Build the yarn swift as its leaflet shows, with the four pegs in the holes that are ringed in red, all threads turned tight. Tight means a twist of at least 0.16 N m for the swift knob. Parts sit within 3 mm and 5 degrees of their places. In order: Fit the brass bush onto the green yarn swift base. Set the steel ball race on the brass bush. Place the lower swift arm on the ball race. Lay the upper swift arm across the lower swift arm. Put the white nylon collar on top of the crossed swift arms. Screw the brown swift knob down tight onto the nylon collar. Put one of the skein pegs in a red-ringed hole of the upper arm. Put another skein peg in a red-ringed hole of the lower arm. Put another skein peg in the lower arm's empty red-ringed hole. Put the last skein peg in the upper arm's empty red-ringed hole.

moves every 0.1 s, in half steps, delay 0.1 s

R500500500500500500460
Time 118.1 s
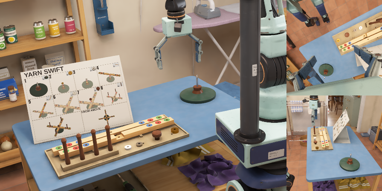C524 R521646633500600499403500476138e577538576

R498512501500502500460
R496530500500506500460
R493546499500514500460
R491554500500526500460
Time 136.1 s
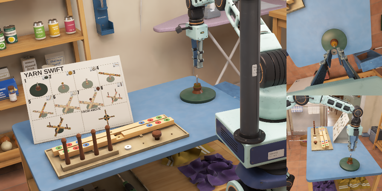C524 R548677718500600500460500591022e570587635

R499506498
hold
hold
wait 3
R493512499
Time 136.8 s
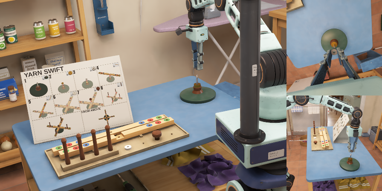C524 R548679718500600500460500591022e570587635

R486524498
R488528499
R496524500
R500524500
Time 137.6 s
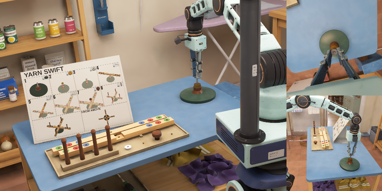C524 R546689718500600500460500591022e568591637

R500542500
R500524500
R500512500
R500506500
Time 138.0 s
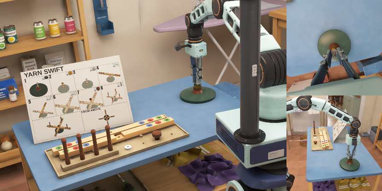C524 R546696718500600500460500591022e568595638

hold
hold
R500500500500500500515
hold
hold
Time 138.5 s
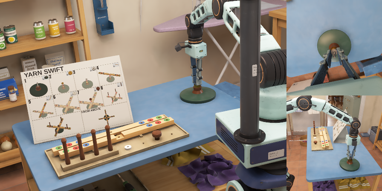C524 R546697718500600500460500591022e568595638

hold
hold
hold
R500490500
R500472500
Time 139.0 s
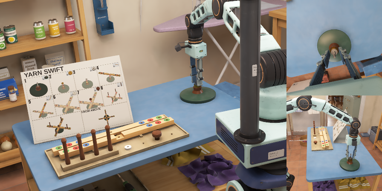C524 R546697718500600500460500591037e568595638

R488454493
R465444481
R440444466
R425456453
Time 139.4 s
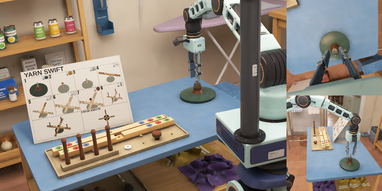C524 R543689716499600500460500591037e566590636

R421468444
R420476438
R423482434e473464466
R423486430
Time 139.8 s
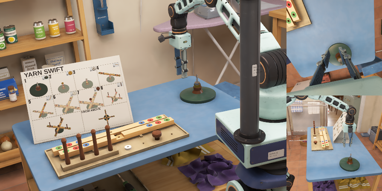C524 R528681706500600501460499591037e559580628

R426488426
R425492425
R427494424
R430498420498498501500
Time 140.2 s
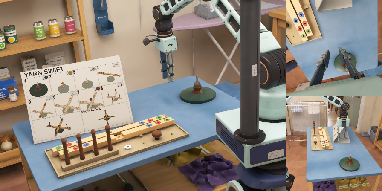C524 R510678689500600501460499591037e552573620

R432500421
R431502419
R434506420
R435506418
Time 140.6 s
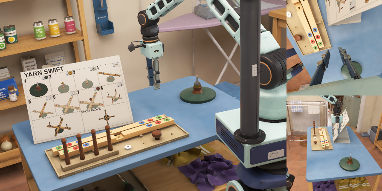C524 R495678672500600500459500591037e546568612

R437508417
R439512416
R440516415
R441518417
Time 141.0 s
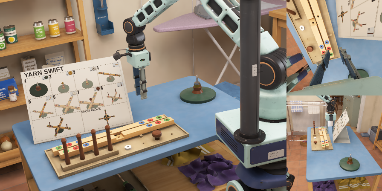C524 R481680654500600500459500591037e539566604

R440520415e469506472
R445526415500498500500e470508474
R448534416
R448542418
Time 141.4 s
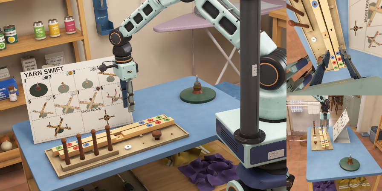C524 R468685636500600500458500591037e532567597

R459550435
R474556459
R489554481498500501500
R497540493
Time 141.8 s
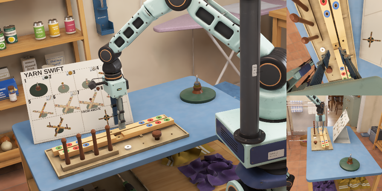C524 R459695622500600501458500591037e523573592

R500524500
hold
hold
R500500500
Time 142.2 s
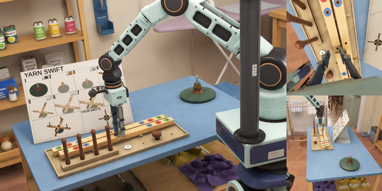C524 R459701621500600500458500591037e521576593

hold
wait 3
R500506500
R500512500
R498514501
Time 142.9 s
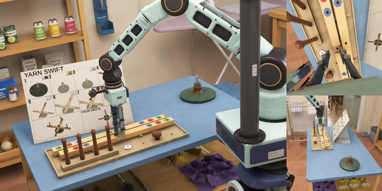C524 R459702621500600500458500591037e521576593

R498514501
R500512500
R500510500
R497506508
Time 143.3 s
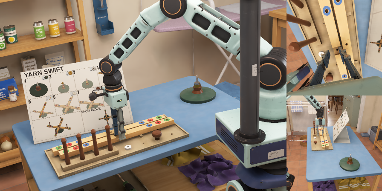C524 R459705621500600500458500591037e520578593

R492502517
R494500516
R495502509500500500503
R497504504500500500503
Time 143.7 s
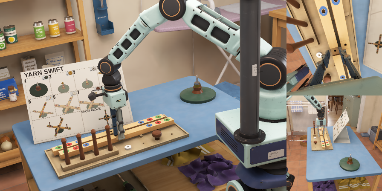C524 R458706623500600500458501591037e520580595

R496510502501500502503
R498516501501500502503
R500518500500500500503
R502518499
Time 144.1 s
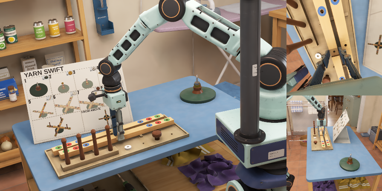C524 R457707624499600500458500591040e519581595

R503518496499500498460
hold
hold
hold
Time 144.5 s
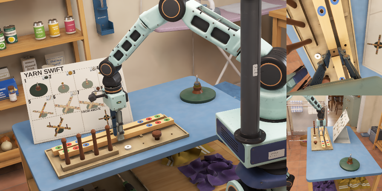C524 R457707624499600501458498591032e519581594

hold
hold
hold
R498502501500500500500
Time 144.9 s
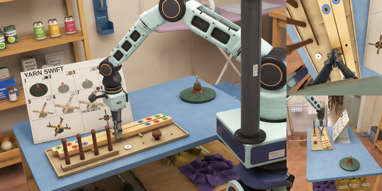C524 R457707623499600501458499591000e519581594

hold
hold
hold
hold
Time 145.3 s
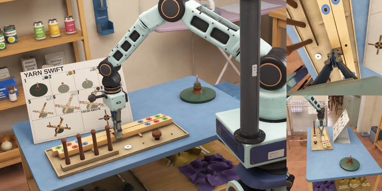C524 R457707624499600501458499591000e519581594

hold
R500496500497498499500
R501490502
R497490508
R493494514500500500522
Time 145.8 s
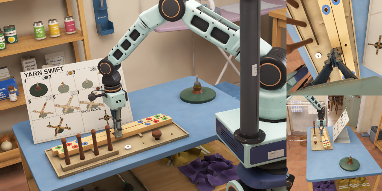C524 R457706624500600500457500590000e519580595

R493500514
R496502511500500500540
R498500505500500500534
R499500503
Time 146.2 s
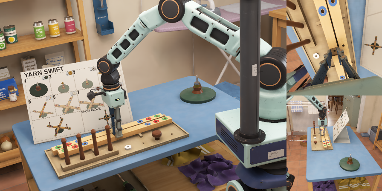C524 R456706626500600500457500590022e519582596

hold
hold
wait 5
R498508501
R498514501
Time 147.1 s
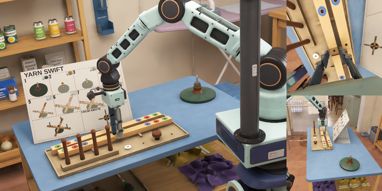C524 R456706627500600500457500590043e519582596

R500516500
R499518498
hold
R500518496499498498460
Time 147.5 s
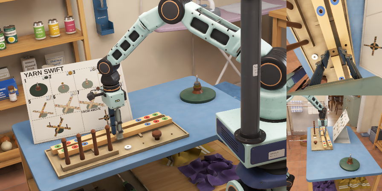C524 R456707627499600501458499591043e518583596

R502518495496498497460
R500506500497500499460
hold
R500498500
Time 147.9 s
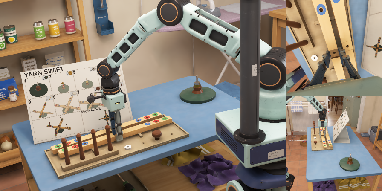C524 R456709627500600500457500590032e518584596

hold
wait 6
R500496500
hold
hold
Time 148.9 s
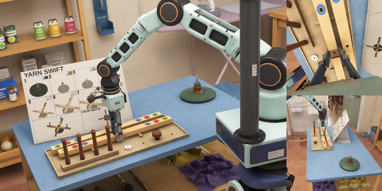C524 R456709627500600500457500590032e518584596

hold
R500480500
R503456501
R511430508500496500500
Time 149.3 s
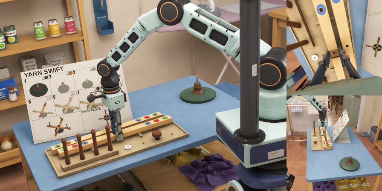C524 R456709627500600500457500590032e518583596

R521414521500492500500
R536410539500484500500
R551420551499476498500
R559428561499468498500
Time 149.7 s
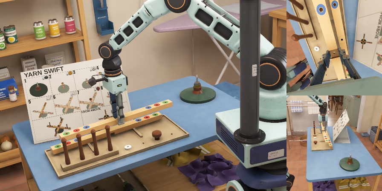C524 R460691631499600500451499587032e526573596

R563436563499464498500
R568442570499464498500
R569448572500464500500
R570452573500464500500
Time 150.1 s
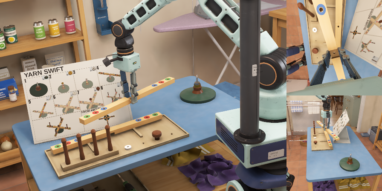C524 R474676645500600500430500571032e538565601

R572454574501462497500e554486530
R573460576501462497500
R573464576500462500500
R575468575500462500500
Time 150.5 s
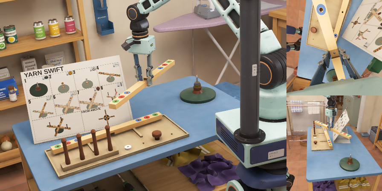C524 R489667661500600500412500548032e550562607

R576472577502462499500
R577478579502462499500
R576480577499464498500
R578484578499464498500
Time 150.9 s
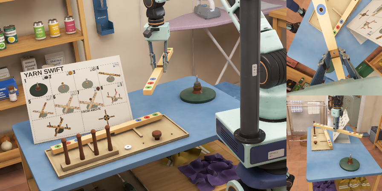C524 R506661677500600500402500520032e559562613

R578490578502464499500
R579494580502462499500
R578500578502462499500
R577510579502462499500
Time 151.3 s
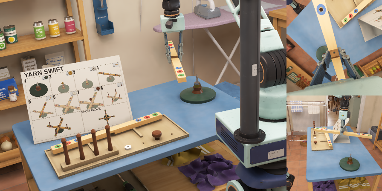C524 R523658694500600499400500492032e567567621

R576520577502464499500
R574536574502470499500
R564552565502476499500
R545566545502484499500
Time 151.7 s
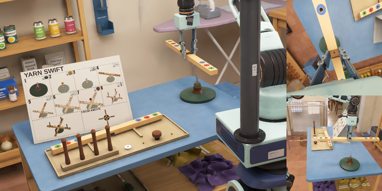C524 R539663711500600500406500466032e573578631

R525568526502492499500
R509554509
R501534502
R500516500
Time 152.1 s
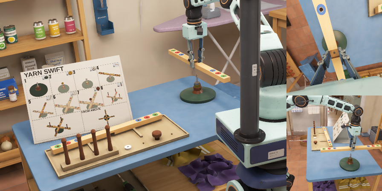C524 R546677718500600500409500458032e575588637

hold
hold
hold
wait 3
R500512500498500501500
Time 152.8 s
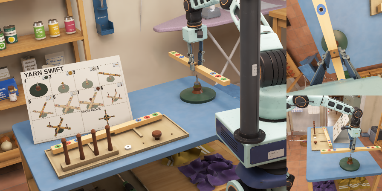C524 R546679718500600500409500458032e575588637

R500524500496500500500
R500530500
R498524501
R499522498
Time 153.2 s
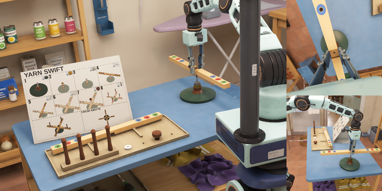C524 R546684718500600498409499458032e575592638

R500524500
R500536500
R500544500e507524510
R500538500e507522510
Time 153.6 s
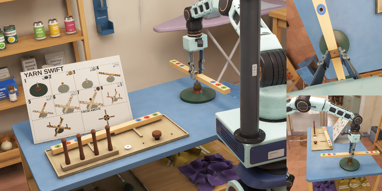C524 R546691717500600498409500458032e574594639

R499522503e503514505
R500508500e499504503
hold
hold
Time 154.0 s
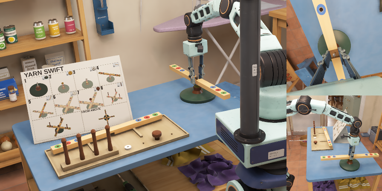C524 R546696718500600498409500458032e575598641

R500500500500500500512
hold
hold
hold
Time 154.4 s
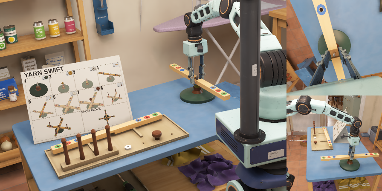C524 R546696718500600498409500458038e575598641

R500498500
R500480500
R500460500
R496438497500498500500
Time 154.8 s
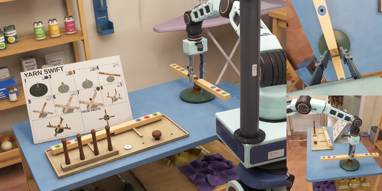C524 R546693718500600498409500458044e575597640

R492424493500494500500
R476414478500486500500
R461416463500478500500
R446432450500470500500
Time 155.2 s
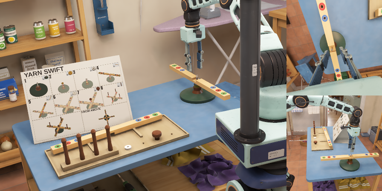C524 R544678716500600499412500453044e575588637

R436450444498466501500
R430468440497464499500
R429478438499464498500
R426484437500464500500
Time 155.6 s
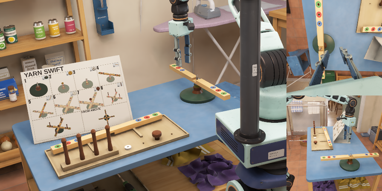C524 R530667704500600499426500433044e572577630

R426488435498462501500
R426496437498462501500
R426502437500464500500
R426506435500464500500
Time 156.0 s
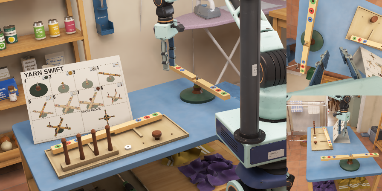C524 R512664689501600499450500413044e567571624

R426508435500464500500e477498489
R426510437500464500500
R426514437498462501500
R425518438498464501500
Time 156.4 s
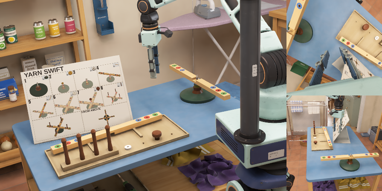C524 R496666675501600500476500403044e561570621

R427522439501464502500
R427524439501464502500
R427526439500464500500
R428532441498464501500
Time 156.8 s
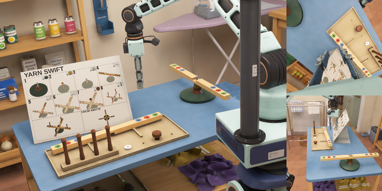C524 R480671661501600500503500400044e553572619

R430538440498462501500
R433542441501462502500
R434548445501464502500
R439560449501470502500
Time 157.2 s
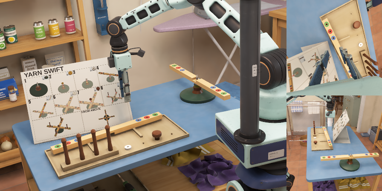C524 R465679649501600500531500405044e543578618

R444572456501476502500
R461574469500486500500
R482568484500494500500
R493552494
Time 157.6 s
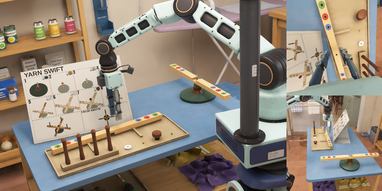C524 R455695640501600500545499411044e532588617

R499534498
R500518500
hold
hold
